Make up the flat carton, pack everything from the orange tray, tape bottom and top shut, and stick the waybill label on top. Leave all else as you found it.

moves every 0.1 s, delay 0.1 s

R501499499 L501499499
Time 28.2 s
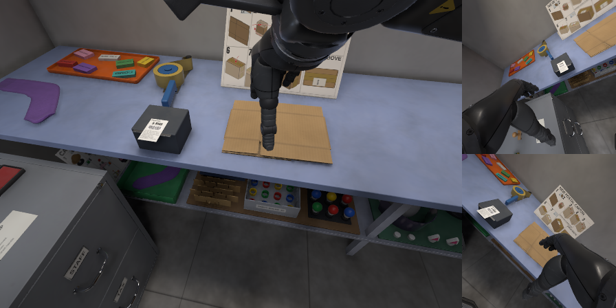C548 R514551315500600500498500600096t515488623i521606624m504606625r487607622l472604602e593518289 L424543292501600500503500400096t515512623i521394624m504394625r487393622l472396602e371521215 E498537

R501496499 L501496498e501495497
R501488498501500500500e499497500 L501488498501500500500e503484492
R502479497e498491499 L502478497e505471487
R502473497e498486497 L502473497e507463486
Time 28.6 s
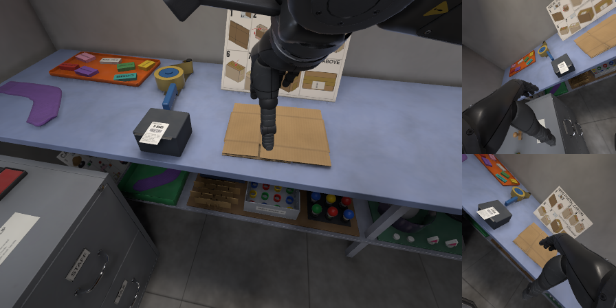C547 R514551317500600501498499600096t515488623i521606624m504606625r487607622l472604602e593521291 L424543294501600501503501400096t515512623i521394624m504394625r487393622l472396602e372519215 E498537

R501471498e497482496 L501471498e508461487
R501473499e497482496 L501473499e506464490
R501477500e499482496 L501477500e504468493
R501479501e499481495 L501478501e504468494
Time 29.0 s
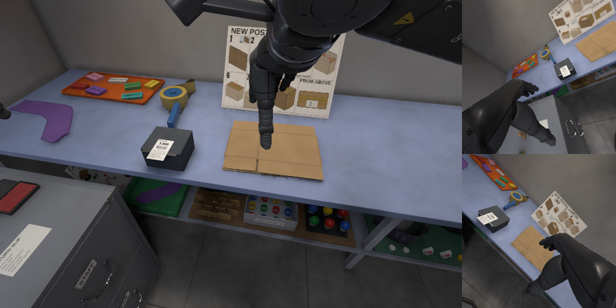C544 R514552324500600501498499600096t515488623i521606624m504606625r487607622l472604602e591526296 L424544301501600501503500400096t515512623i521394624m504394625r487393622l472396602e374517218 E498537

R501479501e499482496 L501478502e505468494
R501482501e499484497 L501481501e504470495
R501488501e500488498 L501487501e502474497
R501495501499500500500 L501495501499500500500e501485499
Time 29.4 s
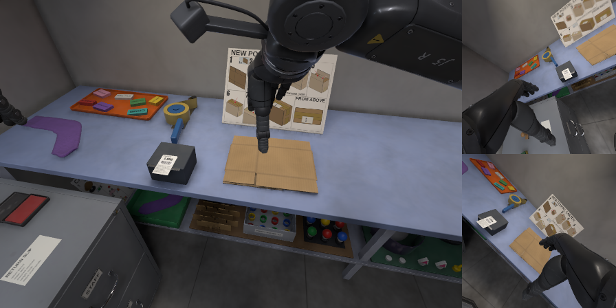C542 R514555329500600501498499600096t515488623i521606624m504606625r487607622l472604602e591528299 L423547305501600501503501400096t515512623i521394624m504394625r487393622l472396602e376514220 E498537

R501500501
L501500501500500500500
hold
hold
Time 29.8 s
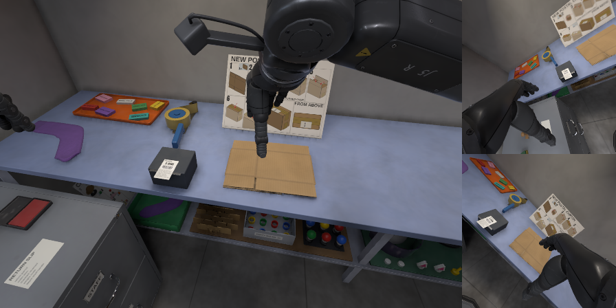C542 R514556329500600499498501600096t515488623i521606624m504606625r487607622l472604602e591529300 L423548306501600500503500400096t515512623i521394624m504394625r487393622l472396602e376514220 E498537

hold
Lt509495502i500496498m500499500
Lt540471500i501488494m500489498r500496499l500499499
Lt558440485i504472483m500473493r498485494l497496497
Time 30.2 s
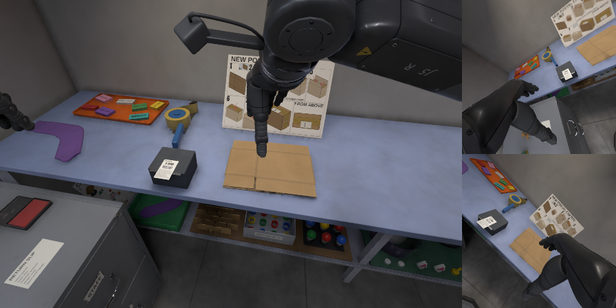C542 R514556329500600500498500600096t515488623i521606624m504606625r487607622l472604602e591529300 L423548306501600500503500400093t544495625i522389622m504386624r487390621l472396603e376514220 E498537

Lt545417464i505465474m500466486r497477489l493488491
Lt503415454i504473477m500473485r496475484l490483485
Lt481443466i502488487m500485489l491485485
Lm501490491r498490492
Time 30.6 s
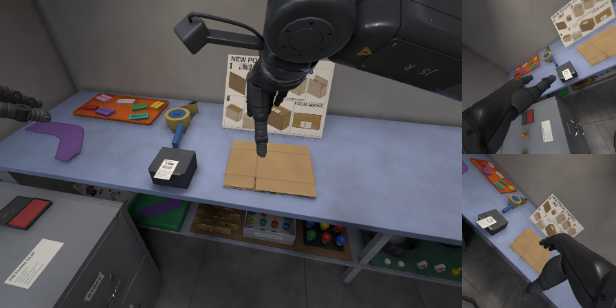C542 R514556329500600500498500600096t515488623i521606624m504606625r487607622l472604602e591529300 L423548306501600500503500400030t563401576i526360601m504352608r483363605l462381590e376514220 E498537

Lt489492497i501497496m501493493r499492493
Lt495497499r499494494
Rt509505502i500504498m500501500
Rt540529500i501512494m500511498r500505499l500501499
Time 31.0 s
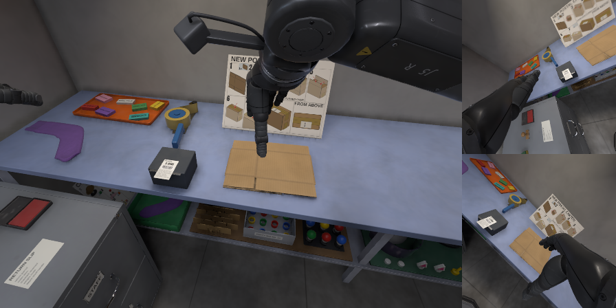C542 R514556329500600500498500600096t517489624i521606624m504606625r487607622l472604602e591529300 L423548306501600500503500400028t556396575i526360601m505347602r482356598l461380589e376514220 E498537

Rt558560485i504528483m500526493r498515494l497504497 Lt501500500
Rt545583464i505535474m500534486r497523488l493512491
Rt503585454i504527477m501527485r496525484l490517485
Rt481557466i502512487m501515489r497516489l491515485 Lt499500500
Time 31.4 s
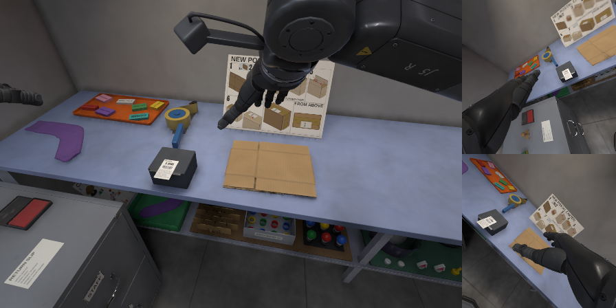C542 R514556329500600500498500600039t574588582i526640602m504645610r484635607l464616593e591529300 L423548306501600500503500400029t558397574i526360601m505347602r482355598l461380589e376514220 E498537

Rt483524486m500509492r498511491l494510489 Lt498499500
Rt491505498i499497503m500502498l497504495
Rt496492507i493474519m499471516r500489508l499500500 Lt499500500
Rt491478512i491442526m499424514r503446519l503470517
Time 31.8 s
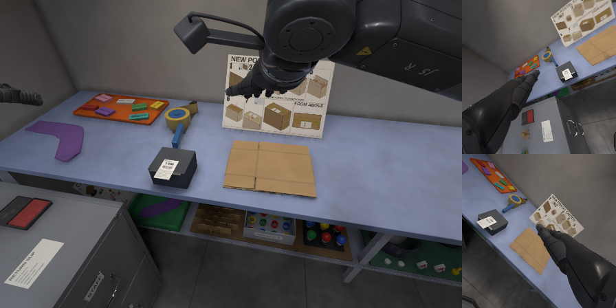C542 R514556329500600500498500600014t557596581i521621617m504629619r483632609l460620589e591529300 L423548306501600500503500400028t556396574i526360601m505347602r482355598l461380589e376514220 E498537

Rt482464510i494423516m501404476r506409494l512431508 Lt499500500
Rt470457499i498441502m503432455r506420454l516425476 Lt500499500
Rt474465495m502474462l511453459
Rt482479494l507487468
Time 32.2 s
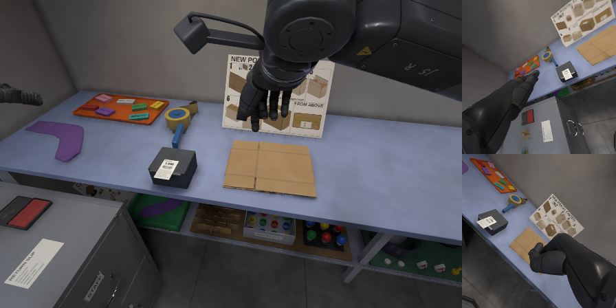C542 R514556329500600500498500600000t530553585i517551626m506544582r490540576l475539574e591529300 L423548306501600500503500400028t556396574i526360601m505347602r482355598l461380588e376514220 E498537

Rt493494496m500499494r501499493 Lt501500500
Rt498498499m500500495r500501495l501501495 Lt500500501
Rt498498498i500498500 Lt500501500 B503497493
Lt499500500 B509491477
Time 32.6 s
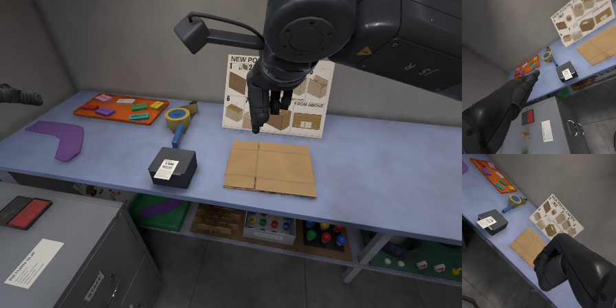C541 R514556329501600500498500600000t522545582i517549625m506543574r490540566l478539560e591529300 L423548306501600500503500400028t556396575i526360601m505347602r482355598l461380588e376514221 E498537

B515485460
R505502504500500501500 B519481450
R504502504 B520481450
B516485460
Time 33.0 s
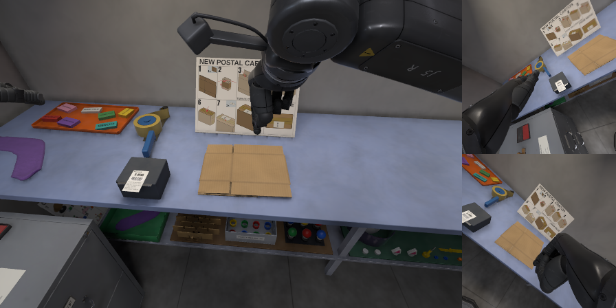C542 R515557329500600500498500600000t521544580i517547624m506543574r490540566l478539560e591530299 L424548306501600500503500400028t556396574i526360601m505347602r482355598l461379588e376513220 E498537

B508492479
hold
hold
hold
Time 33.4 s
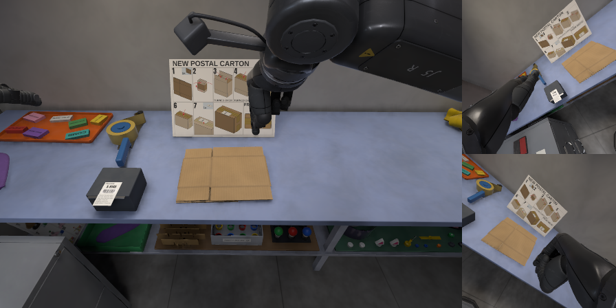C542 R514556329500600500497500600000t521544580i517547624m506543574r490540566l478539560e591529300 L423548305501600500503500400028t556396574i526360601m505347602r482355598l461379588e376514220 E498537

hold
hold
hold
hold
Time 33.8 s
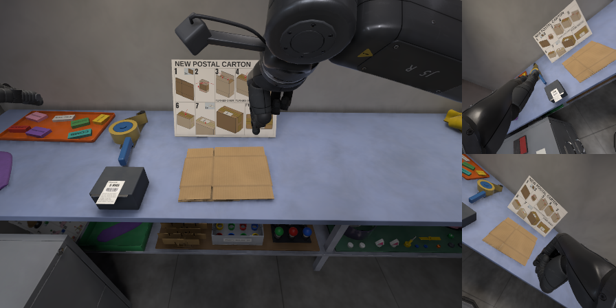C542 R514556329500600500498500600000t521544580i517547624m506543574r490540566l478539560e591529299 L423548306501600500503500400028t555396574i526359601m505347602r482355598l461379588e376513220 E498537

hold
hold
hold
hold
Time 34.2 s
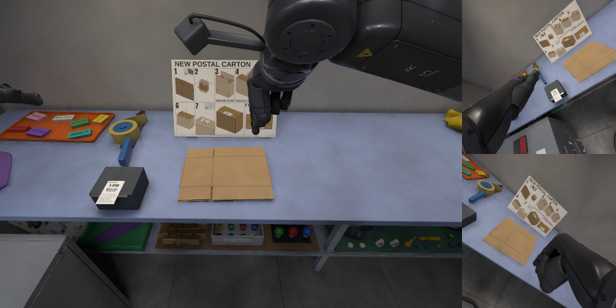C542 R514556329500600500498500600000t521544580i517547624m506543574r490540566l478539560e591529300 L423548306501600500503500400028t555396574i526359601m505347602r482355598l460379588e376514220 E498537

Le495507506
Le489518514
Le487523519
Ll500498497e488524519
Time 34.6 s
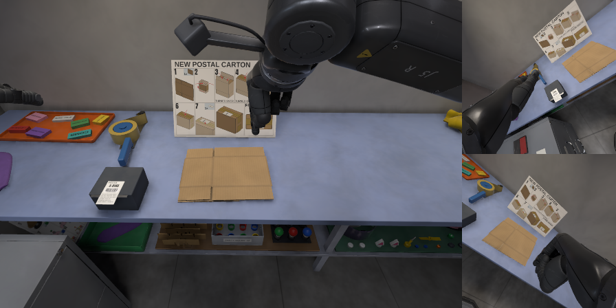C542 R514556329500600500498500600000t521544580i517547624m506543574r490540566l478539560e591529300 L423548306501600500503500400028t555396574i526359601m505347602r482355598l460379588e372519225 E498537

Le491520518
L502499500e493518517
Le494516515
Le495516514
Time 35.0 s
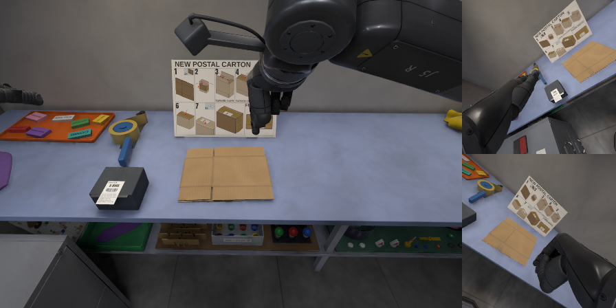C542 R514556329500600500498500600000t521544580i517547624m506543574r490540566l478539560e591529300 L424548306501600500503500400028t555396574i526359601m505347602r482355598l461379588e369527231 E498537

Le496514513
Le496514512
Le497512511
Le498511511
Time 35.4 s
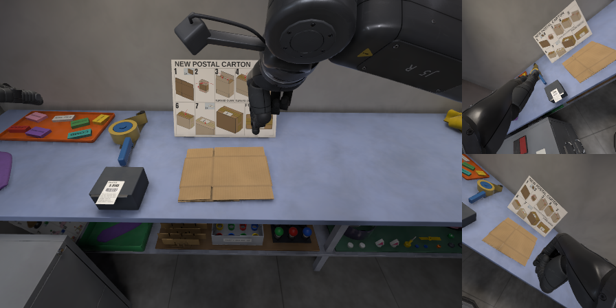C542 R514556329500600500498500600000t521544580i517547624m506543574r490540566l478539560e591529300 L423548306501600500503500400028t555396574i526359601m505347602r482355598l461379588e368532236 E498537

Le499509510
Le498511510
Le499510510
Le500508509
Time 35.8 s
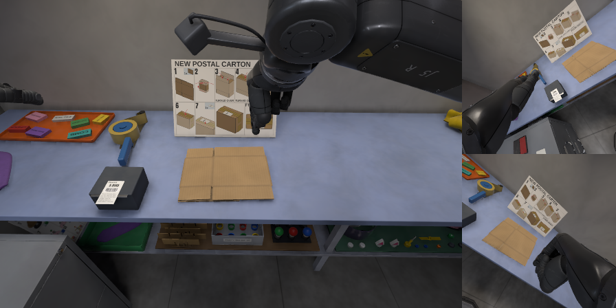C542 R514556329500600500498500600000t521544580i517547624m506543574r490540566l478539560e591529300 L423548306501600500503500400028t555396574i526359600m505347602r482355598l461379588e368536241 E498537

Le500508509
Le500509510
Le500510511
Le501510512
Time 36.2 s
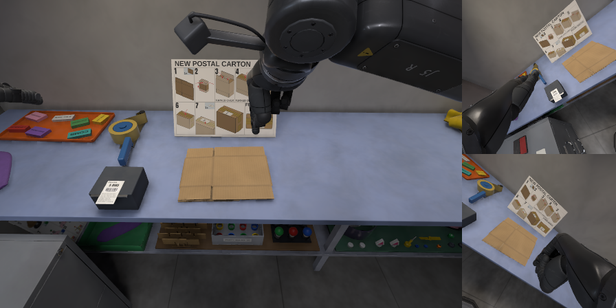C542 R514556329500600500498500600000t521544580i517547624m506543574r490540566l478539560e591529300 L423548306501600500503500400028t555396574i526359600m505347602r482355598l461379588e368540244 E498537

Le500510510
L502500499
hold
hold
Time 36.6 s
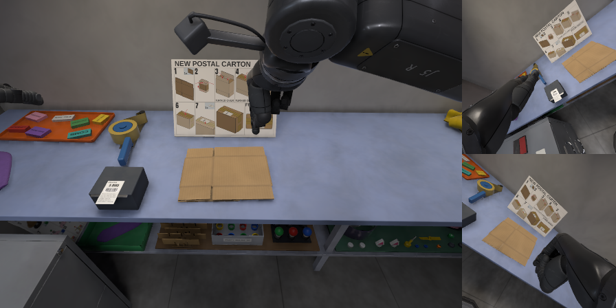C542 R514556329500600500498500600000t521544580i517547624m506543574r490540566l478539560e591529300 L423548306501600500503500400028t555396574i526359600m505347602r482355598l461379588e368542247 E498537

hold
hold
Le500495495
Le500490490
Le499490488
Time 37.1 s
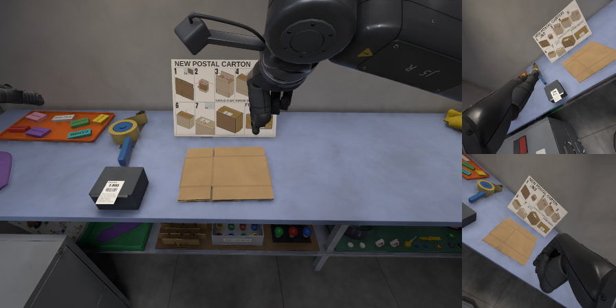C542 R514556329500600500498500600000t521544580i517547624m506543574r490540566l478539560e591529300 L423548306501600500503500400028t555396574i526359600m505347602r482355598l461379588e368541245 E498537

Le500491490
Le500492491
Le500492491
Le500492490
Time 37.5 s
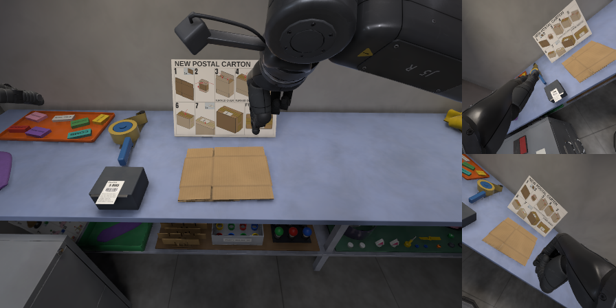C542 R514556329500600500498500600000t521544580i517547624m506543574r490540566l478539560e591529300 L423548306501600500503500400028t555396574i526359600m505347602r482355598l461379587e368537241 E498537

Le501491491
Le501491491
L501498500e501491491
Le501491490
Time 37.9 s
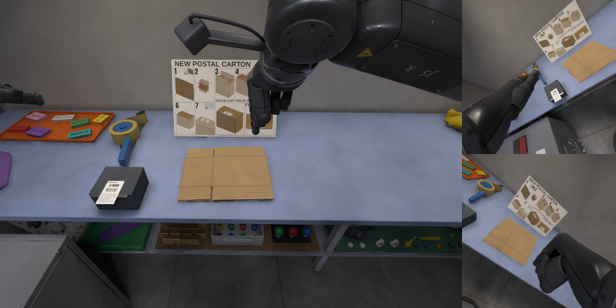C542 R514556329500600500498500600000t521544580i517547624m506543574r490540566l478539560e591529300 L424548306501600500503500400028t555396574i526359600m505347602r482355598l461378587e368534238 E498537

Le502490489
Le502489488
Le503488488
L501498499e503488488
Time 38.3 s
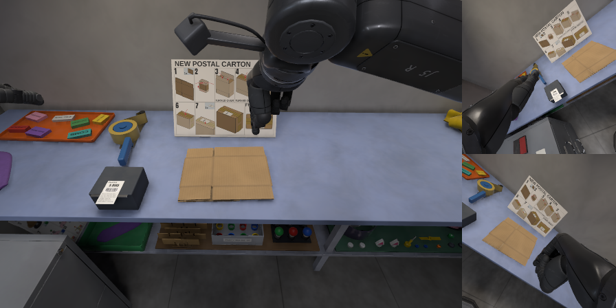C542 R514556329500600500498500600000t521544580i517547624m506543574r490540566l478539560e591529300 L423548306501600500503500400028t555396574i526359600m505347602r482355598l461378587e369529233 E498537

R499503501494504507500e504498497 L488508500500496500500e497505488
R496508503485511517500e509506498 L468522501501489499500
R494512504478517525500e512517500 L452534502502484497500l500500499
R492514505476519527500 L447537502502483497500
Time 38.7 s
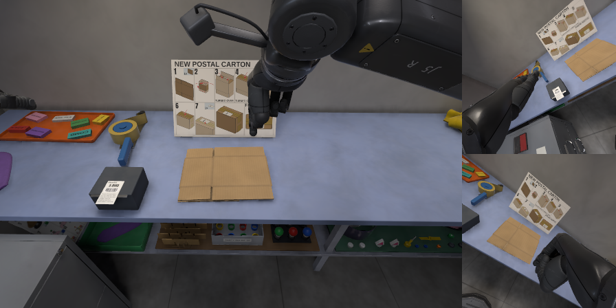C541 R512559330485598488506513599000t521544580i517547624m506543574r490540566l478539560e594532300 L415554307502600501512501401028t555396574i527359600m505347602r482355598l461378587e365540230 E498537

R492514505476519527500 L451538502501484498500
R494513505475519527500 L456538503501485499500l499500499
R495511504475520526500e512536500 L466538504502488499500
R495511504474520525500 L475539506502491500500l499497497
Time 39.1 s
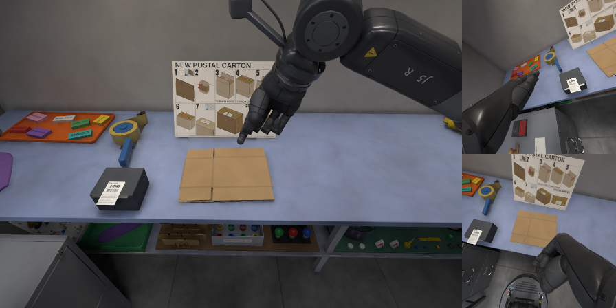C541 R507564331445576467519550584000t521544580i517547624m506543574r490540566l478539560e599546300 L396570308506600504533502406028t555396574i527359600m505347602r482355598l461381590e365568228 E498537

R494510504473520523500 L488540508502495501500e507537491
R494508504473520522500 L501541510502499501500i500498497
R494509504472520521500 L516542512503504502500l500500499
R495509504471521521500 L530543514504509502500
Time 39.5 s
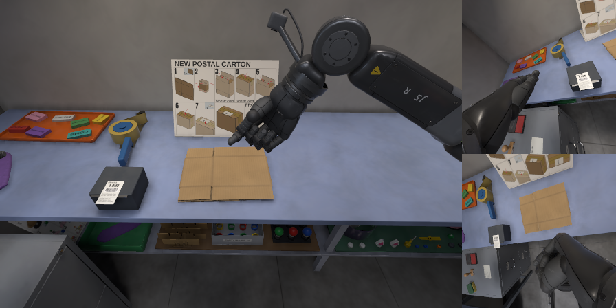C542 R503566333415540465518583553000t521544580i517547624m506543574r490540566l478539560e603557298 L393587312506600507538504408028t555396574i526359600m505347602r482355598l460378587e368580225 E498537

R495508506471520520500 L541541515503512502500
R495507507470520519500 L547537514503512501500l500497496
R495506507471519517500 L549532512503512500500e498492516
R496505507471518516500 L550528511502511499500e505517524
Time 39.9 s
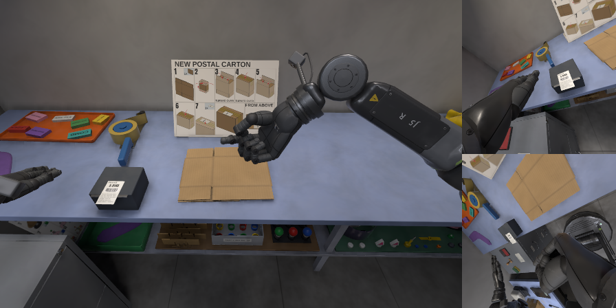C542 R500568336401503483502599511000t521544580i517547624m506543574r490540566l478539560e606568295 L409603318505599510523509403028t555396574i526359601m505347602r482355598l461381589e367578228 E498537

R497505508471518516500 L551525510502511499500l499497496e515538530
R497505509469518516500 L555523510502512499500e522547532
R497506510468518516500 L557523509501512499500
R497506511467517516500 L559522509501512498500
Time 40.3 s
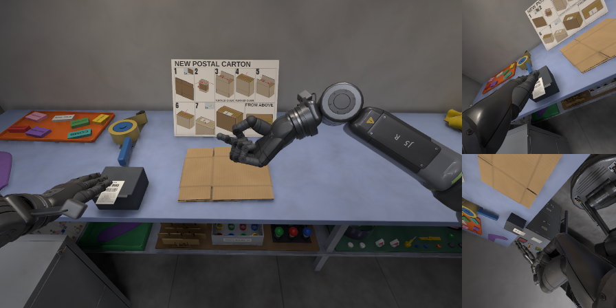C542 R498569341404478517474591467000t521544580i517547624m506543574r490540566l478539560e607576292 L433615322508599511505511401028t555396574i526359601m505347602r482355598l461380588e375595241 E498537

R497506512467517516500 L559522509501512498500
R498506513467517515500 L560521508501512498500
R498507514466516515500 L560520507501512497500
R499508514466516515500e501508496 L560519507501512497500
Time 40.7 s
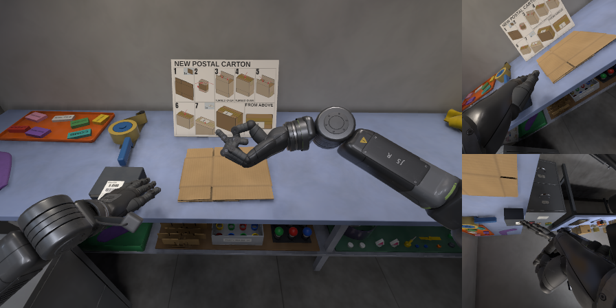C542 R497572347415474547449565443000t521544580i517547624m506543574r490540566l478539560e607582289 L454623325512599510490511401028t555396574i526359601m505347602r482355598l461380588e389609252 E498537

R499509515466516515500e501505497 L560520508501512498500
R500510515466515515500 L560520508501512498500
R500510516466515515500 L559519507501512498500
R500511517465515514500 L559520507500512497500
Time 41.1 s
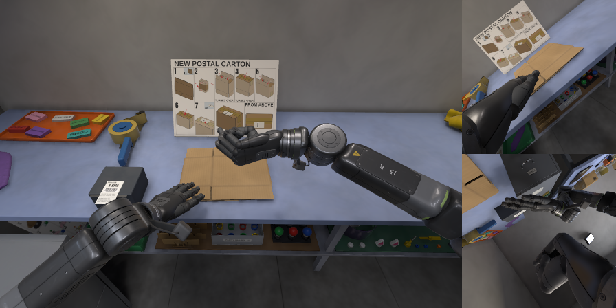C542 R497577355433487573426521436000t521544580i517547624m506543574r490540566l478539560e607584288 L479631328517598508474513404028t555396574i526359601m505347602r482355598l461379588e405618261 E498537

R500512517465515514500 L549516506500510497500
R500513517466515515500 L526509503
R500515516466515515500 L507502500501502499500
R501516516465515514500
